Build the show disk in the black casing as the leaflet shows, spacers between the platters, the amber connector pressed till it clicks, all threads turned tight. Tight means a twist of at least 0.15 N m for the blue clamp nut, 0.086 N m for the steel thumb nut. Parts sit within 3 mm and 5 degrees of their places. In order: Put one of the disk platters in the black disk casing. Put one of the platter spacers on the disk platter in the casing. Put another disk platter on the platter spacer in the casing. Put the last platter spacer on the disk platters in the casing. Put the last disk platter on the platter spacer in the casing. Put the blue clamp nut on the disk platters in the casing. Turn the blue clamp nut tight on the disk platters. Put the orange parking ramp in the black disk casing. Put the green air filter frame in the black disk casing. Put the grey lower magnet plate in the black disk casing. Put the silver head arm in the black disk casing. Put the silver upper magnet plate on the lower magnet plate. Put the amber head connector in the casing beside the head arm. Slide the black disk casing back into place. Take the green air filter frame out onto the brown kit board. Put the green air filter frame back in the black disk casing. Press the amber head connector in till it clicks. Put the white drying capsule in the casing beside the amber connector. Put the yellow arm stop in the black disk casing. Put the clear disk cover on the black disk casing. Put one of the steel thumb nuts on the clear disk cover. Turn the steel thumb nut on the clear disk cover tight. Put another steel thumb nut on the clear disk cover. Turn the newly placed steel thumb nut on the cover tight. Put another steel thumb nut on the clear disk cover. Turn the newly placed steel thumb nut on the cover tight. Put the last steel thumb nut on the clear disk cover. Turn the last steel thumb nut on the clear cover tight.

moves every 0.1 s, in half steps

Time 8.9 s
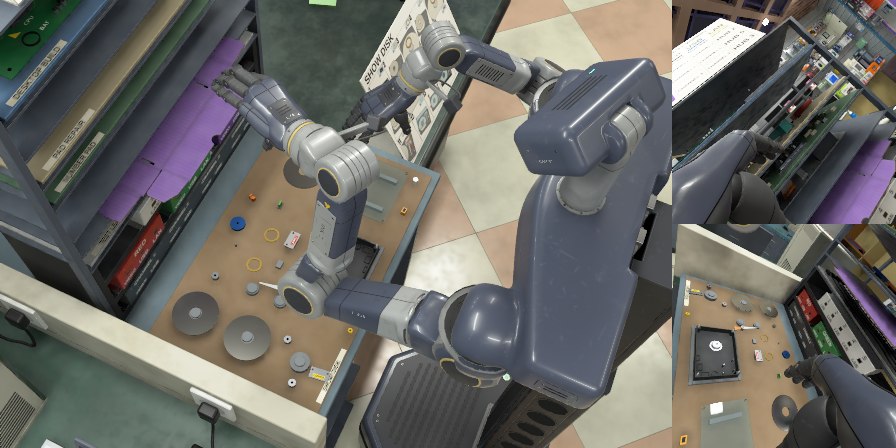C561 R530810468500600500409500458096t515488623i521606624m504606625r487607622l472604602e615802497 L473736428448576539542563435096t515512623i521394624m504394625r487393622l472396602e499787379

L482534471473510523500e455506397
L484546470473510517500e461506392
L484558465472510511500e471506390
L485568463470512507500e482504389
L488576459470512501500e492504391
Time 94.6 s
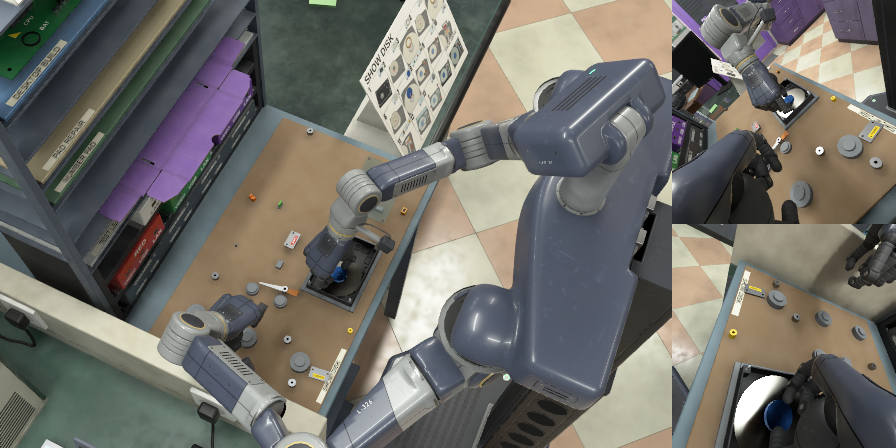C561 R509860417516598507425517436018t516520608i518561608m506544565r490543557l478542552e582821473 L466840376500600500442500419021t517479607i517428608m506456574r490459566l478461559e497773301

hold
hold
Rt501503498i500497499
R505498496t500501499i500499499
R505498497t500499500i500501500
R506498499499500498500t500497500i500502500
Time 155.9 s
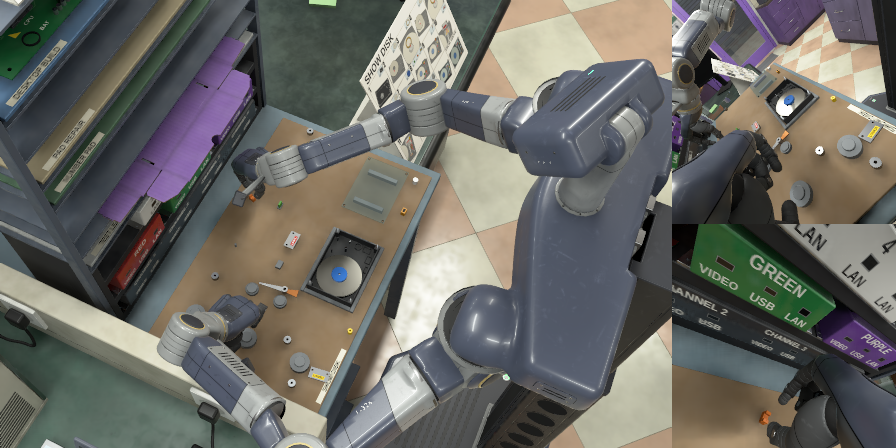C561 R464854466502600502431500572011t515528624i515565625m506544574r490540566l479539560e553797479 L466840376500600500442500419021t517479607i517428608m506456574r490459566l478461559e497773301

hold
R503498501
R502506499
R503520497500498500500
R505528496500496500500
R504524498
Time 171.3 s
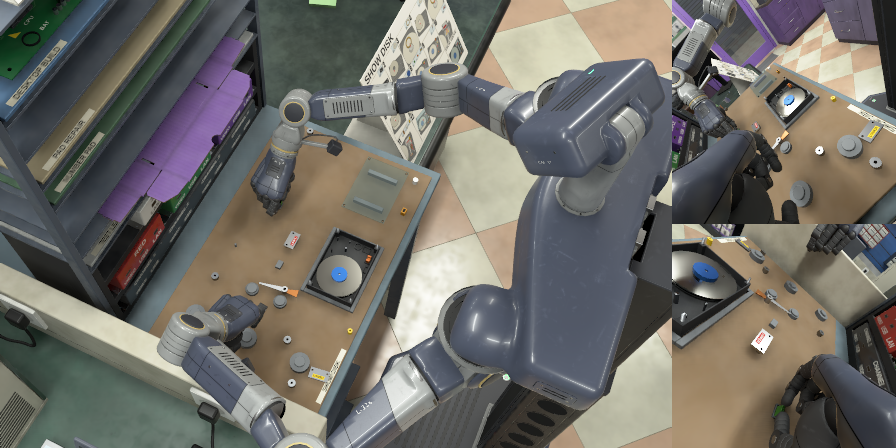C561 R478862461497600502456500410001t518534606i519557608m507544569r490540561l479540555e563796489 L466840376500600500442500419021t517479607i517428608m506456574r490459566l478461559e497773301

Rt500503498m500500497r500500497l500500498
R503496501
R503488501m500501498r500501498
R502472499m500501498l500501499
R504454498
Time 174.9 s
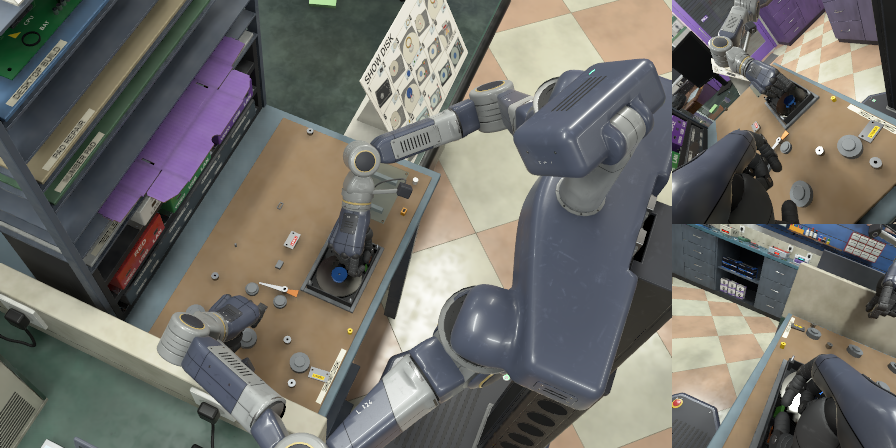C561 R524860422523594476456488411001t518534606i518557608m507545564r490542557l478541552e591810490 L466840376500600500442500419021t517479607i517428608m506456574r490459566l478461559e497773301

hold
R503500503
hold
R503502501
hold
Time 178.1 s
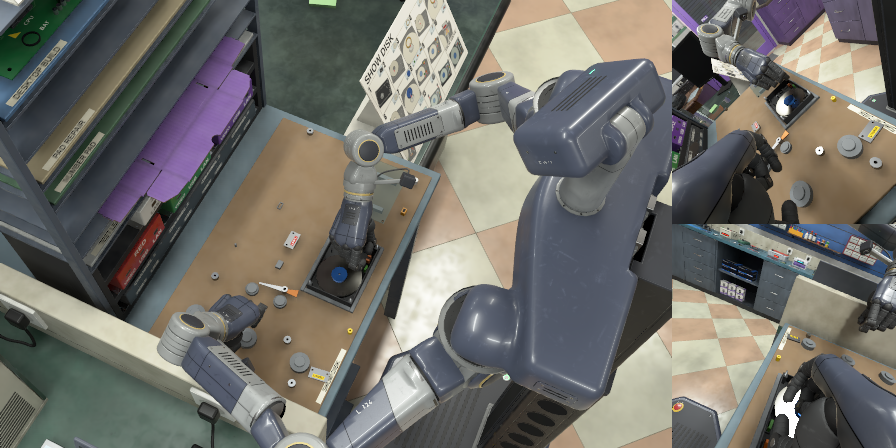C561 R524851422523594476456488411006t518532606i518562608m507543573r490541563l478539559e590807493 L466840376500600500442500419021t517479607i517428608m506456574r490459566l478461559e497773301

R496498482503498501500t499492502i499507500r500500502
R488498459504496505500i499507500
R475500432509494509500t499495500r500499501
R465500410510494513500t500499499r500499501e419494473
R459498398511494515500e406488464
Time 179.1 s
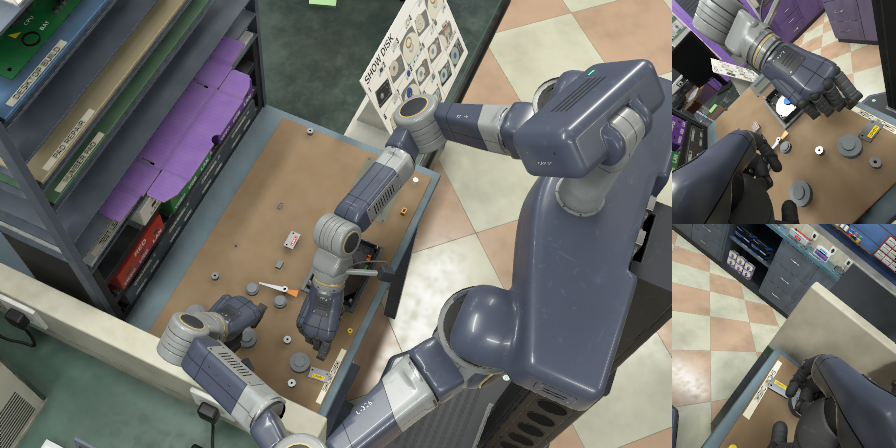C561 R506851379508600495467498406017t517525606i517570608m507543574r490540566l479539560e551801472 L466840376500600500442500419021t517479607i517428608m506456574r490459566l478461559e497773301

R469508418509494514500e445482424
R477520440505496511500e469492442
R488530470
R497536493500500504500
R501526502
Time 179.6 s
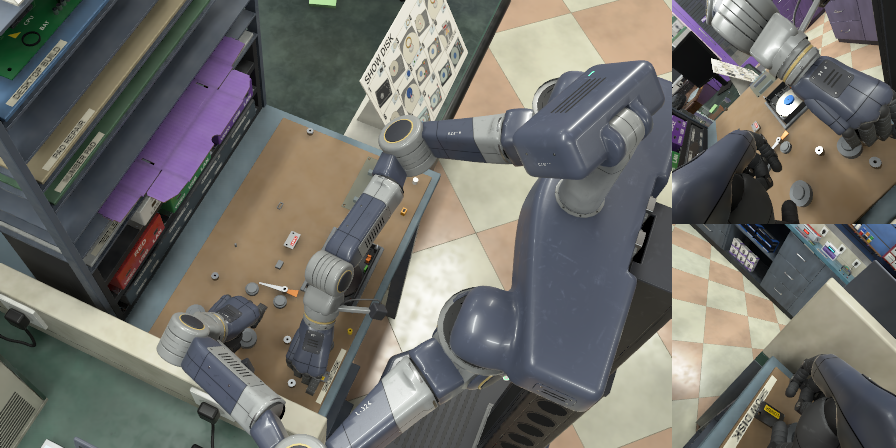C561 R500858365500600500471500404017t517525606i517570608m507543574r490540566l479539560e543800458 L466840376500600500442500419021t517479607i517428608m506456574r490459566l478461559e497773301

hold
R503500501
hold
R503500501
R503510501
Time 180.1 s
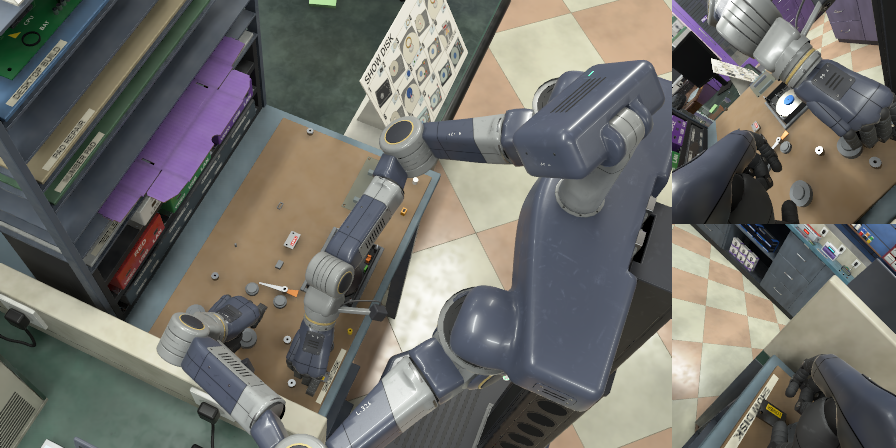C561 R500859365500600500470500404017t517525606i517570608m507543574r490540566l479539560e544800458 L466840376500600500442500419021t517479607i517428608m506456574r490459566l478461559e497773301

R503524503
R503528503
R503522501
R503512501
hold
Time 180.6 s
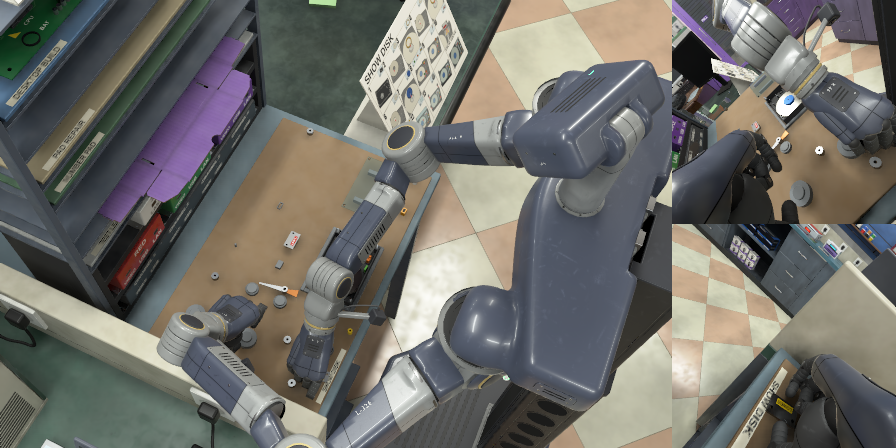C561 R500865365500600500470500404017t517525606i517570608m507543574r490540566l479539560e545803456 L466840376500600500442500419021t517479607i517428608m506456574r490459566l478461559e497773301

hold
Rt500502500i500497500
Rt501505500i501495500
hold
Ri500495500
Ri500495500
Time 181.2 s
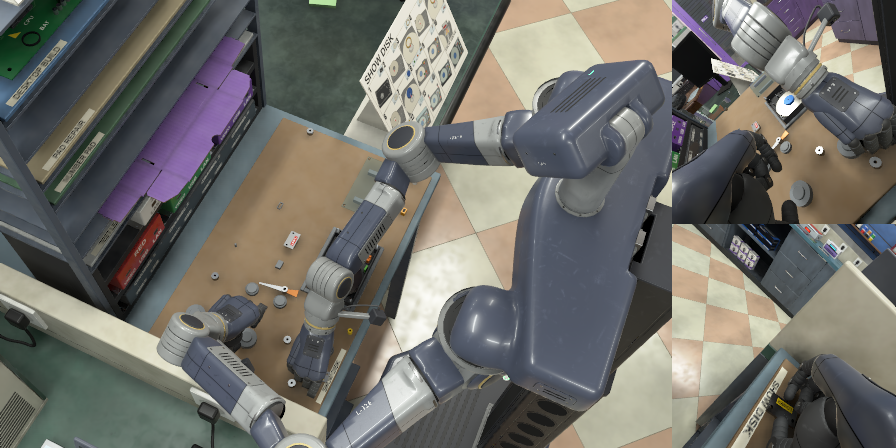C561 R500865365500600500470500404010t518529606i518564608m507543574r490540566l479539560e545803457 L466840376500600500442500419021t517479607i517428608m506456574r490459566l478461559e497773301

Rt500501500i501495500
Rt499500500i500499500
Rt499501499i500498499r500500499l500500499
Rt500503498i500497498m500500497r500500497l500500497
hold
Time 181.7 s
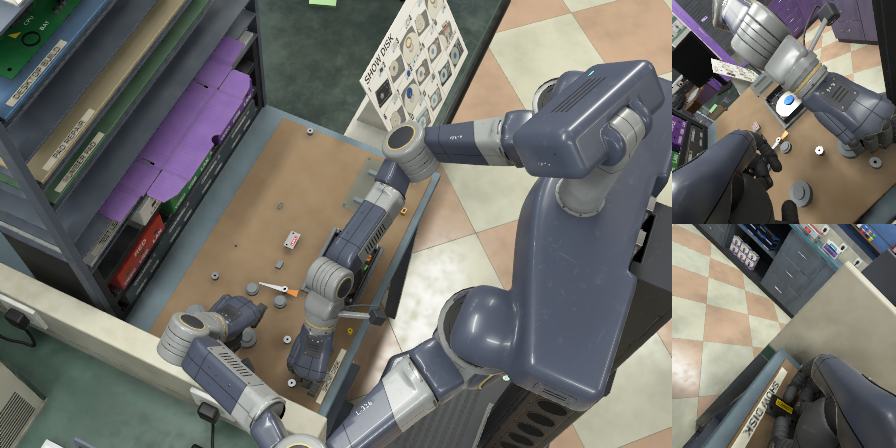C561 R500865365500600500470500404008t517529606i518562608m507543573r490540565l479539558e545803457 L466840376500600500442500419021t517479607i517428608m506456574r490459566l478461559e497773301

Rt501504498i501495498m500500497r500500497
Rm500500497r500500497l501501498
Rm500500497l501501498
Rm500500497r500500497l501501498
R502494499m500500497r500501497l500500498
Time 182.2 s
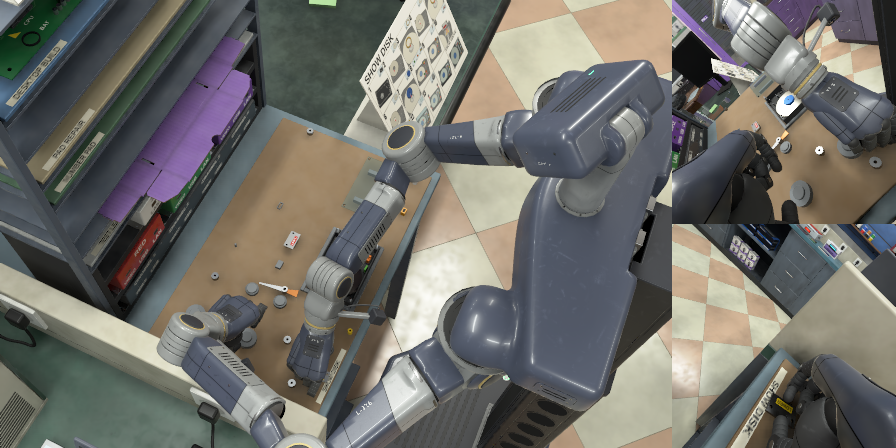C561 R500865365500600500470500404008t518530606i518563608m507543568r490540561l479540555e545803457 L466840376500600500442500419021t517479607i517428608m506456574r490459566l478461559e497773301

R502486499
R503470501m500501498l500501498
R503458505500498500500e488480508
R497458528502486499500m500501498r499501499e490474520
R492462559502470499500
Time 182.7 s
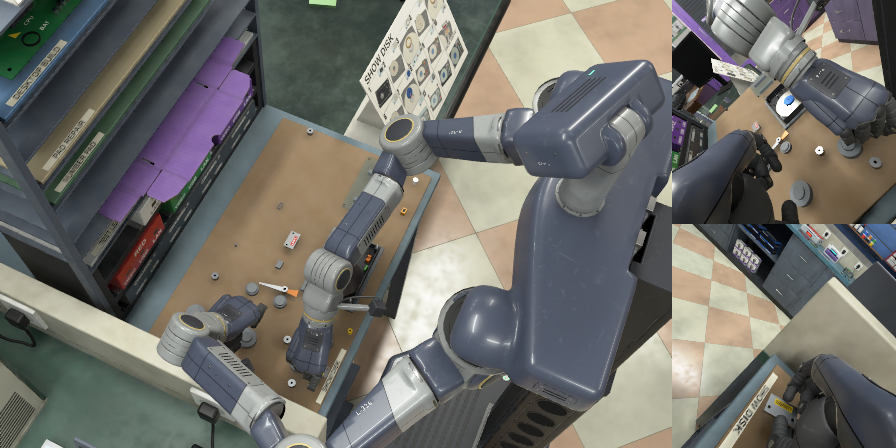C561 R500857367500600500475500403008t519530606i518563608m507544565r490541558l479541552e544799459 L466840376500600500442500419021t517479607i517428608m506456574r490459566l478461559e497773301

R485474586500456500500
R482490603500446500500
R484502598499448498500
R489508580499456498500
R493524552500470500500
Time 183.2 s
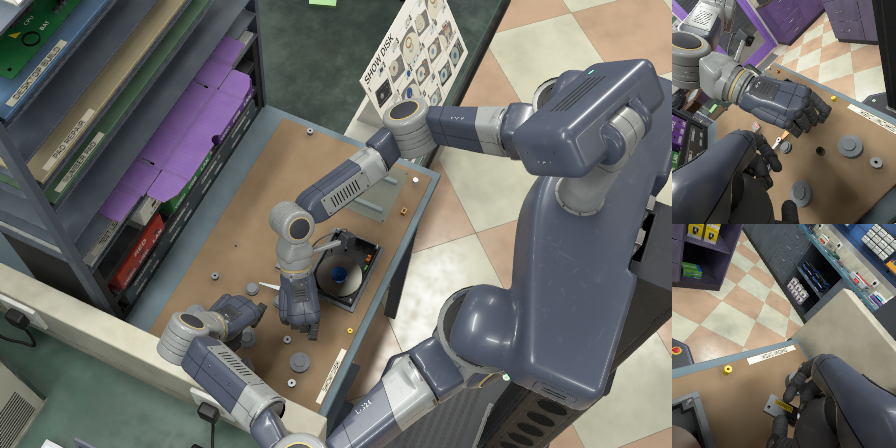C561 R495855389500600500514500401008t519530606i518562608m507545564r490542558l479541552e545797466 L466840376500600500442500419021t517479607i517428608m506456574r490459566l478461559e497773301

R497538528500484500500
R501538513e497504488
R503528505
R501520502
R503516501
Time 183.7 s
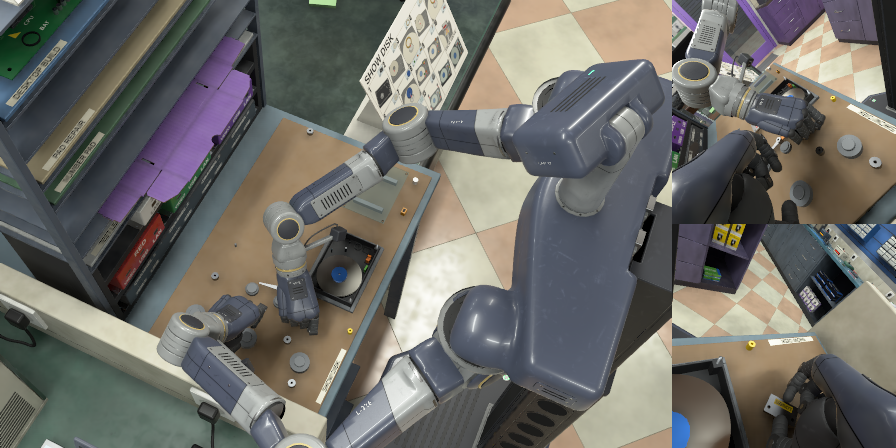C561 R494864395500600500525500403008t519530606i518563608m507545564r490542558l479541552e545798464 L466840376500600500442500419021t517479607i517428608m506456574r490459566l478461559e497773301

R503508501
hold
hold
Rt499502499i500496499
Rt500501500i500499500
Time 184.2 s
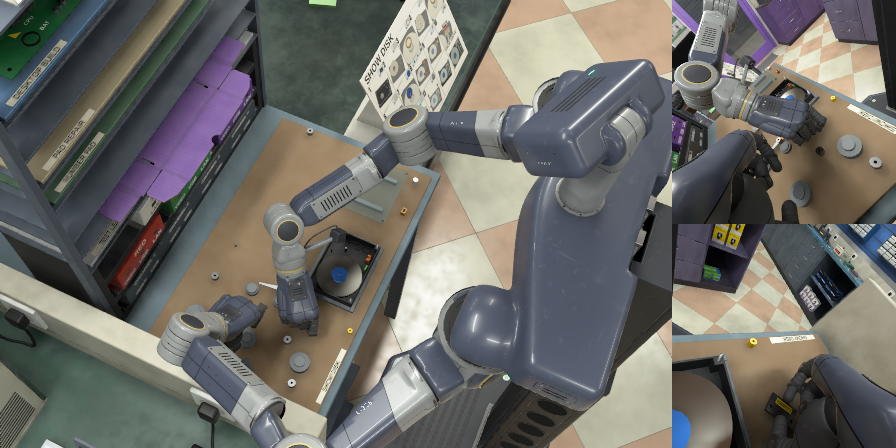C561 R494865395500600500525500403009t519530607i518562608m507545564r490542558l479541552e545799463 L466840376500600500442500419021t517479607i517428608m506456574r490459566l478461559e497773301

Rt500499500i500501500
Rt500497501i500503500
Rt500496500i500504500
Ri500504500
Rt499498499i499503500m500499505r500500503l500498502
Rm500500506r500500504l501498503
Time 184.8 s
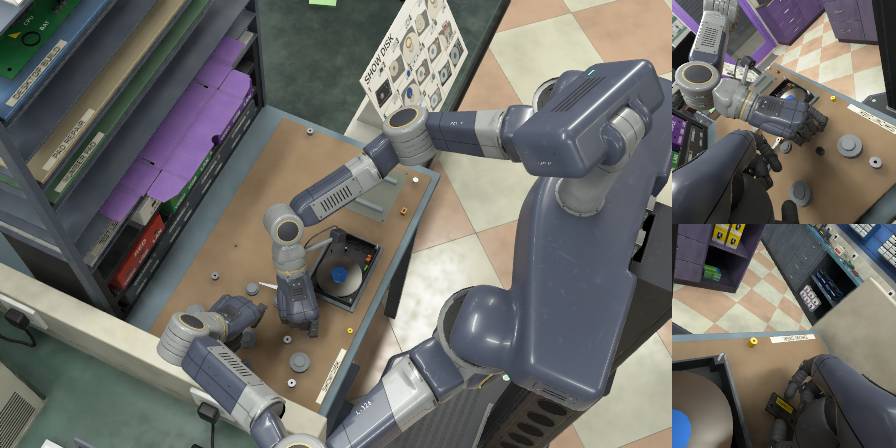C561 R494865395500600500525500403015t518526607i518567608m507544565r490541558l478541553e545799463 L466840376500600500442500419021t517479607i517428608m506456574r490459566l478461559e497773301

Rm500500506r500499503l500499502
R503490501m499500505r500500502l500500502
R503482501m499499504r500500502l500500502
R503474501r500500502
R503466501m500500502r500500502l500500502
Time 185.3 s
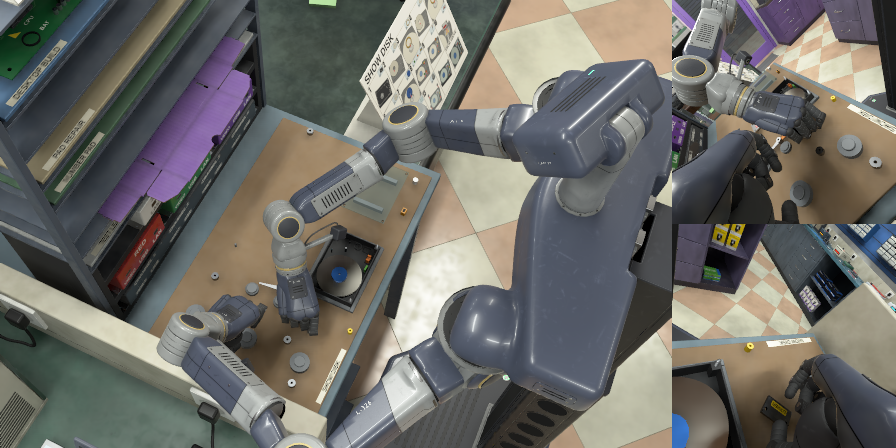C561 R494862395500600500525500403015t518525606i517568608m506543573r490541563l478539557e545798464 L466840376500600500442500419021t517479607i517428608m506456574r490459566l478461559e497773301

R503454501r500500502
R503450501r500500502l501500502
R503458501
R503472501r500499501
R504488500r500499501l500500501
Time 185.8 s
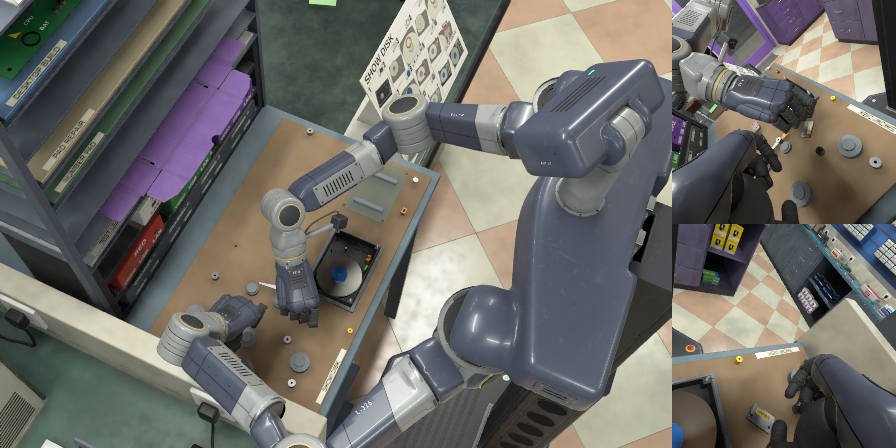C561 R494851395500600500525500403015t518525606i517568608m506543574r490540565l479539559e544795467 L466840376500600500442500419021t517479607i517428608m506456574r490459566l478461559e497773301

Re496492500
R503498501
hold
R503498501500506500500t499494500i500506499 L504498505500494500500
R503500501501520502500t498490501i499510499 L508498512500476500500
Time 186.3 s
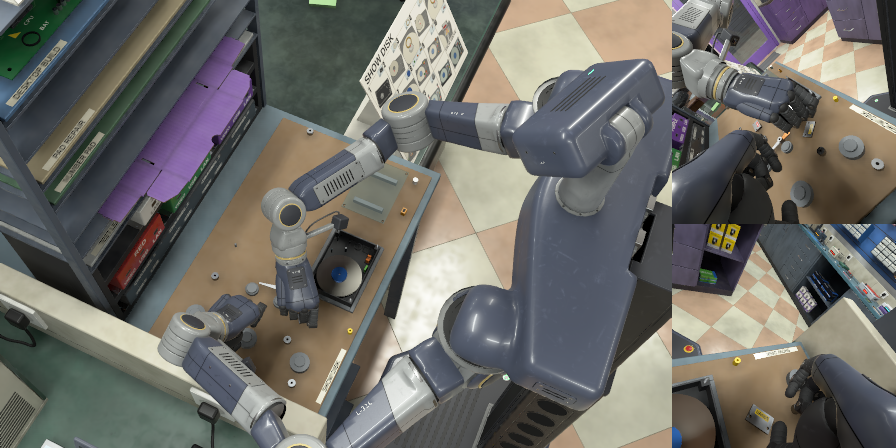C561 R494851395500600500521500402020t517522606i517571608m506544574r490540566l478539560e544794468 L466840377500600500446500416021t517479607i517428608m506456574r490459566l478461559e498773301

R503500503501536502500t498492501 L514498520500456500500
R505500502502552504500t499496500 L519498527500438500500e522492468
R505500502502564504500 L519498531499428503500e522476466
R504498500502566504500 L519498531499428503500e513468476
R503498501502566504500 L516498530501434502500e503460488
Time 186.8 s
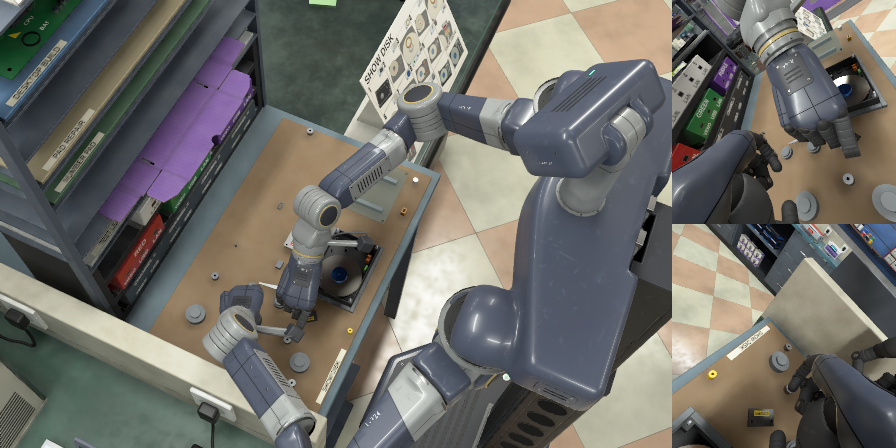C561 R495851395498600503468502405029t516516607i516578607m506544574r490540566l478539560e552797476 L470840384500600499503499400021t517479607i517428608m506456574r490459566l478461559e503769293

R503500501502568504500 L513498523503448501500e491454504
R503500501502570504500 L509498516502464499500e490462507
R502500499502570504500 L506498508500482500500e494480505
R502500499503570505500 Le495492504
R502500499503570505500
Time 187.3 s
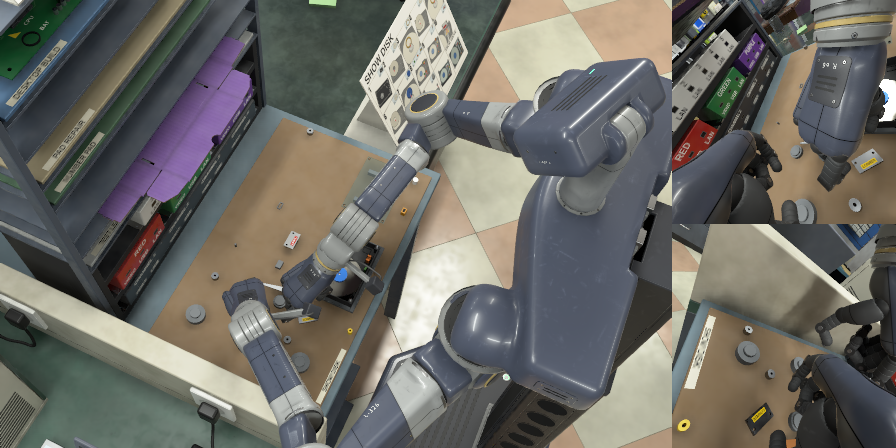C561 R495851395497600506421501439029t516516607i516578607m506544574r490540566l478539560e557803476 L471840387500600500525500403021t517479607i517428608m506456574r490459566l478461559e501761293

R501504502503566503500
R501516502503556503500 L503498501
R503528503503542503500
R503534503501522502500
R503530501e504506494
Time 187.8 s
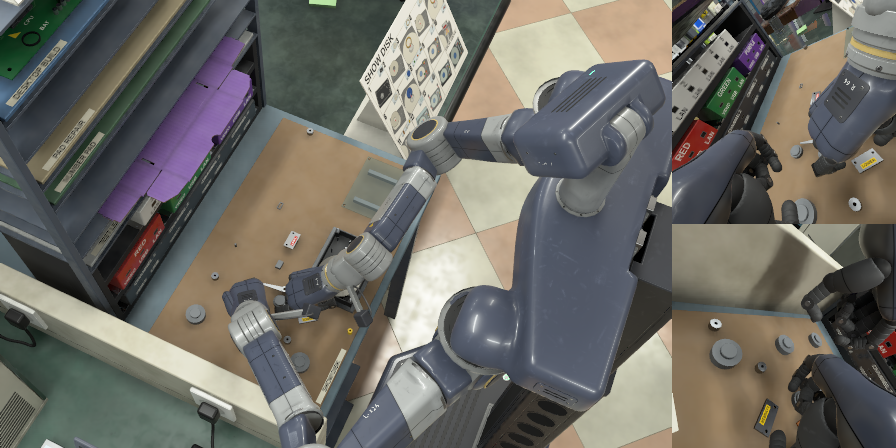C561 R494857395498600508402500480029t516516607i516578607m506544574r490540566l478539560e559812466 L471840387500600500525500403021t517479607i517428608m506456574r490459566l478461559e501761293

R503518501
hold
hold
hold
R505512502
R505526502
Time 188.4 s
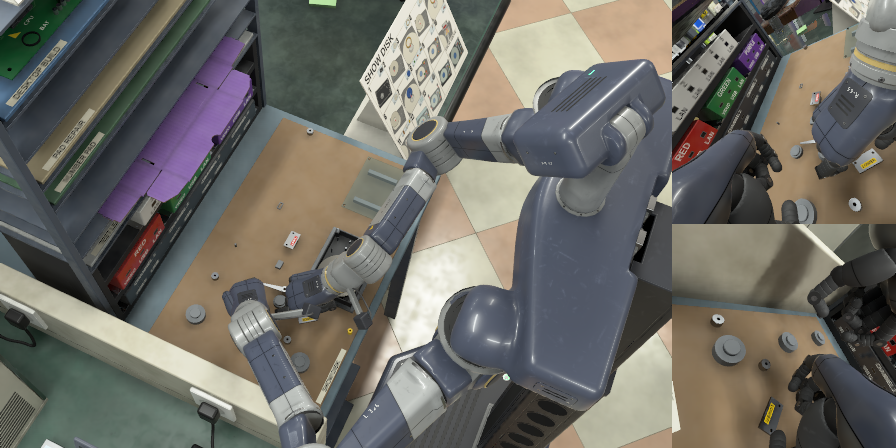C561 R495860395498600508402500479029t516516607i516578607m506544574r490540566l478539560e559812466 L471840387500600500525500403021t517479607i517428608m506456574r490459566l478461559e501761293

R503528503
R503520501
R503510501500500500500
hold
hold
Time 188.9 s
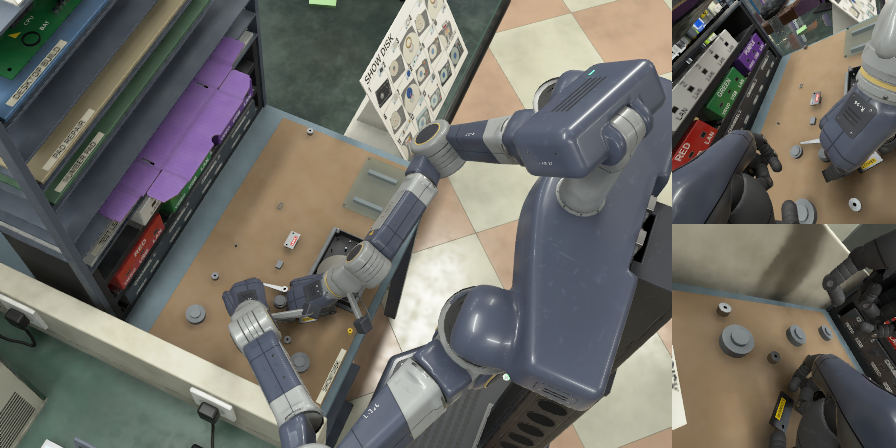C561 R495865396498600508402500479029t516516607i516578607m506544574r490540566l478539560e561814466 L471840387500600500525500403021t517479607i517428608m506456574r490459566l478461559e501761293

Rt500504499i500496500
Rt501505499i501495500
Rt501505500
Rt501503500i501495500
Ri500495500
Rt500502500i500495500
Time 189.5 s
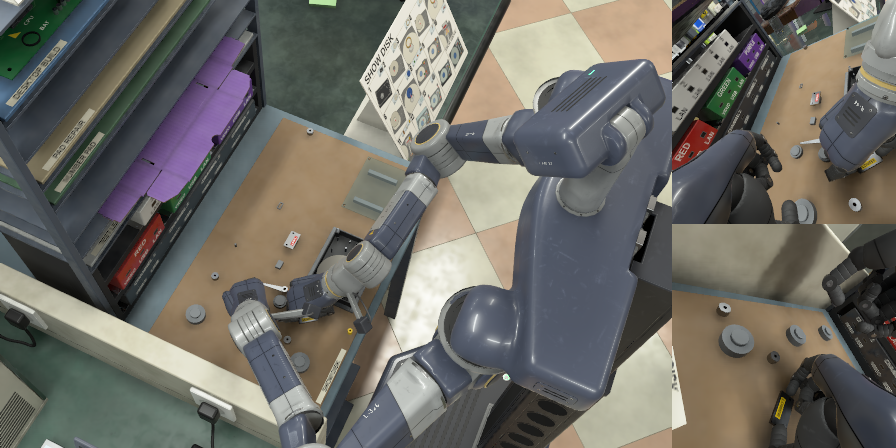C561 R495865396498600508402500479021t517522606i517571607m506544574r490540566l478539560e561814466 L471840387500600500525500403021t517479607i517428608m506456574r490459566l478461559e501761293

Rt500498500i500499500
Rt499501499i500498499m500500498r500500499l501500499
Rt500502499i501497499m500500497r500500497l501500497
Rt500504499i501496499m500500497
Ri501495499m500500497r500500497
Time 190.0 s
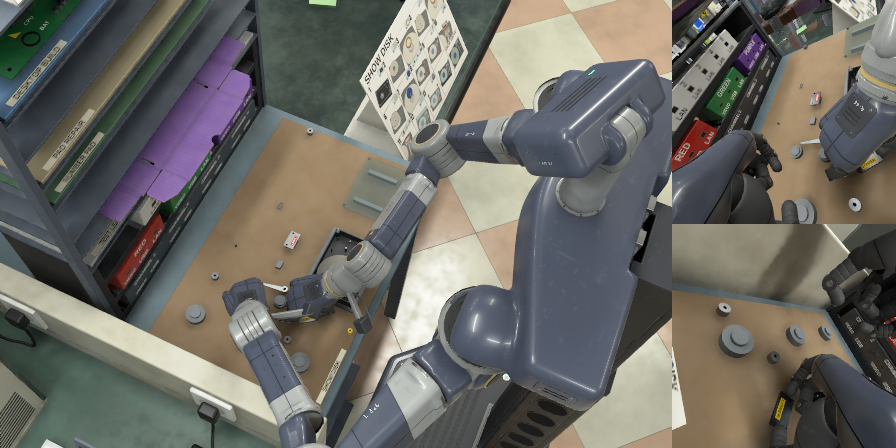C561 R495864396498600508402500479021t517521606i517571608m506544572r490540563l479539557e561814466 L471840387500600500525500403021t517479607i517428608m506456574r490459566l478461559e501761293

Rm500500497r500500497l500500498
Rm500500497l500500498
R502498499m500500497r500500497l500500498
R502492499m500500497l500501498
R503484501
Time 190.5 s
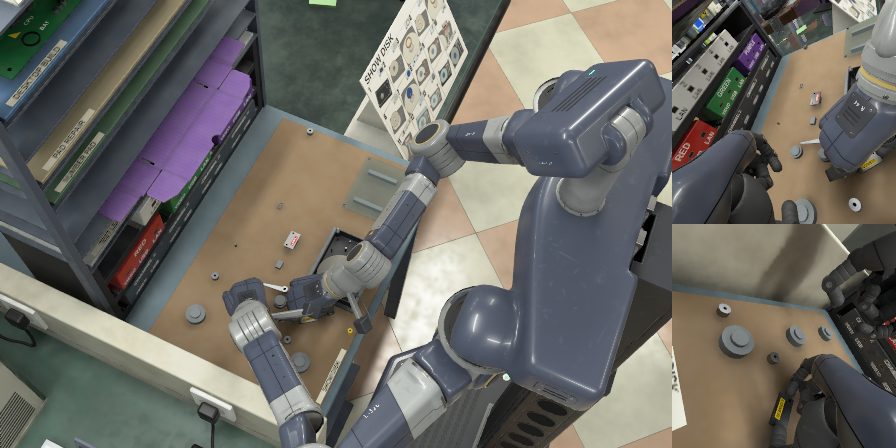C561 R495864395498600508402500479021t517522607i517571608m506544567r490540560l479540554e561813466 L471840387500600500525500403021t517479607i517428608m506456574r490459566l478461559e501761293

R503468501m500501498r500501498l500501498
R503456507500496500500
R512454530500480496500e502478543
R525460559498462492500m500500499r500502499e524470577
R535476585498446490500e549460601
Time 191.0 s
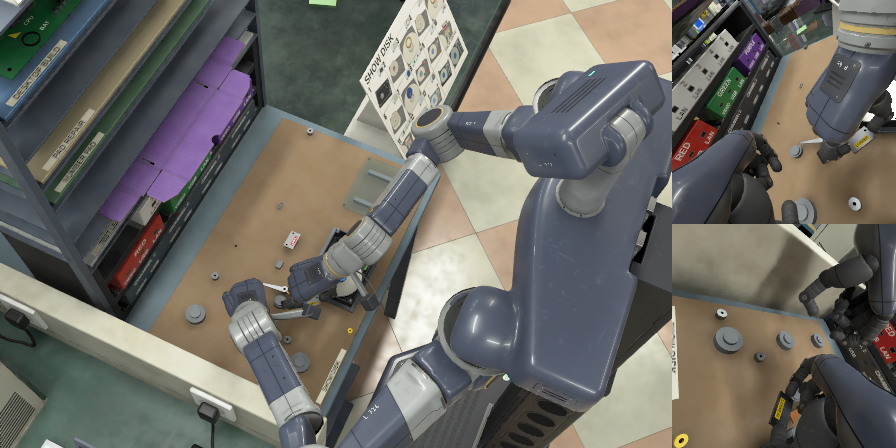C561 R497854402500600508406503465021t517522607i517571608m506545565r490541558l478541552e562809475 L471840387500600500525500403021t517479607i517428608m506456574r490459566l478461559e501761293

R541490602496434486500
R542498606495430485500
R541500602494432487500
R535502590495442489500
R527506573496452491500
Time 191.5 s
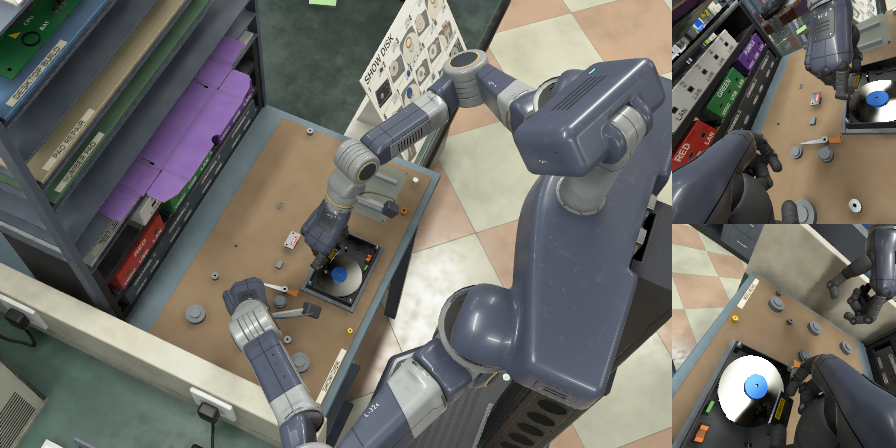C561 R507853429507600507443509418021t517522607i517571608m506544564r490542557l478541552e576795497 L471840387500600500525500403021t517479607i517428608m506456574r490459566l478461559e501761293

R519516546497468493500
R510524522498484496500
R505520506
hold
hold
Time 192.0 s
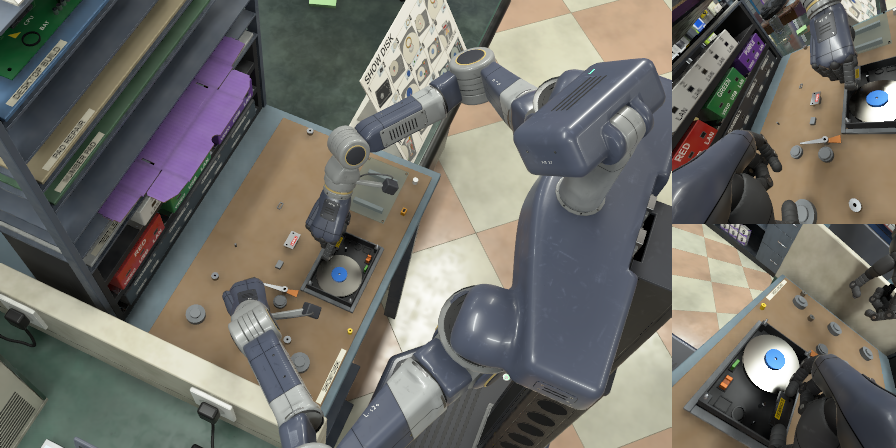C561 R510857435509599506457509410021t517522607i517571608m506544564r490542557l478541552e579796498 L471840387500600500525500403021t517479607i517428608m506456574r490459566l478461559e501761293

hold
R501504502497500497500
R499508503492500497500
R500506500
hold
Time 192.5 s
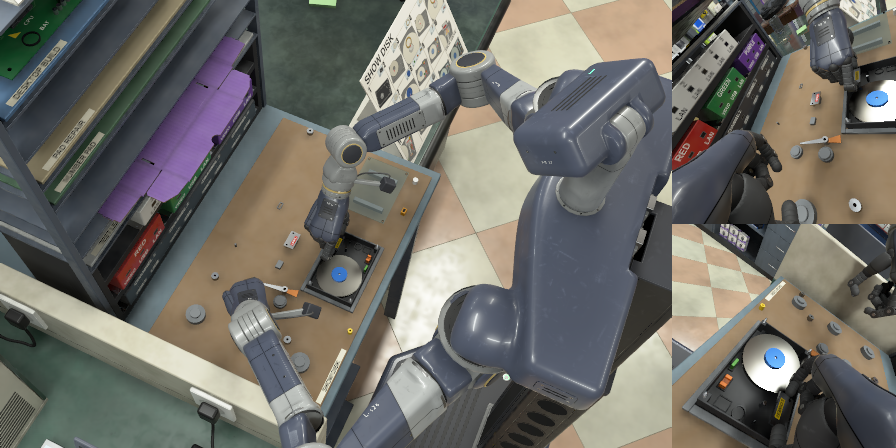C561 R509859435510599503457507410021t517522607i517571608m506544564r490542557l478541552e579797497 L471840387500600500525500403021t517479607i517428608m506456574r490459566l478461559e501761293

R502500499
R503502501
R503504501
hold
R502502499
R502502499
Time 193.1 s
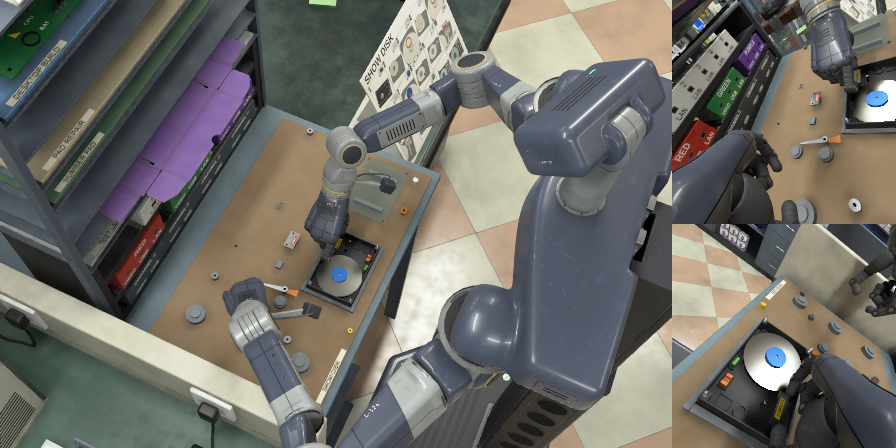C561 R509860435510599503457507410021t517522607i517571608m506544564r490542557l478541552e579798497 L471840387500600500525500403021t517479607i517428608m506456574r490459566l478461559e501761293

R502502499
R503502501
R503502501
hold
hold
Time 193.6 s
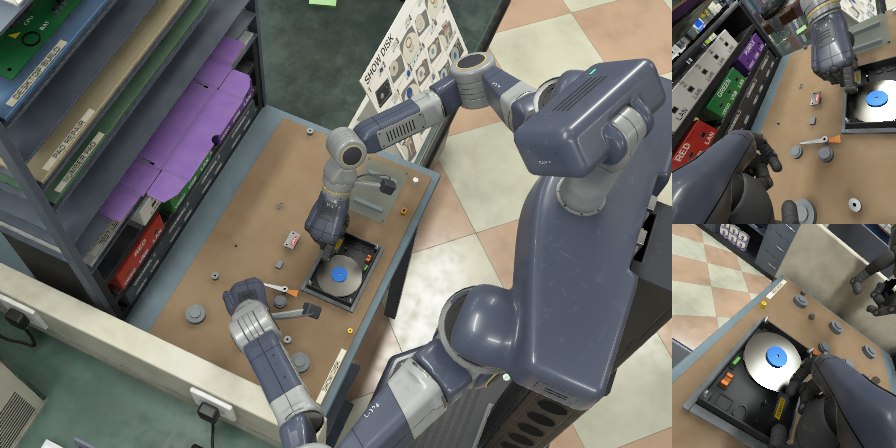C561 R509860435510599503457507410021t517522607i517571608m506544564r490542557l478541552e579798497 L471840387500600500525500403021t517479607i517428608m506456574r490459566l478461559e501761293

R503494501
R503488501e494490505
R502488499
hold
hold
hold
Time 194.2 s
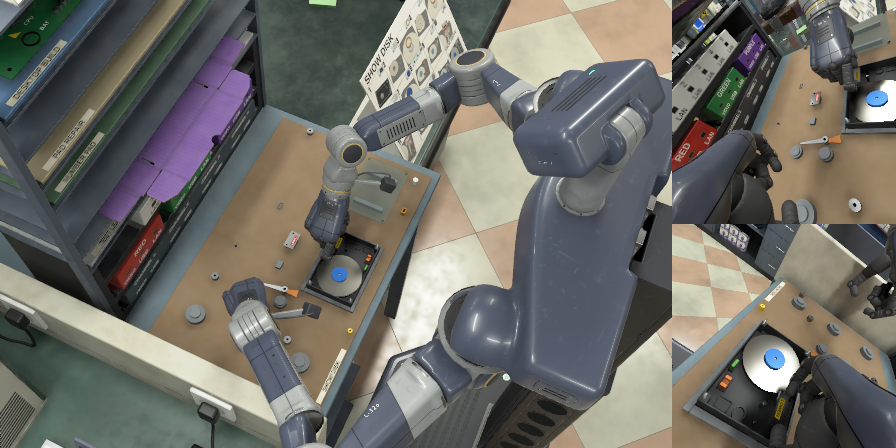C561 R509858435510599503457507410021t517522607i517571608m506544564r490542557l478541552e579796498 L471840387500600500525500403021t517479607i517428608m506456574r490459566l478461559e501761293

R503502501
R500504500499498503500
hold
hold
R503500501
R503504501
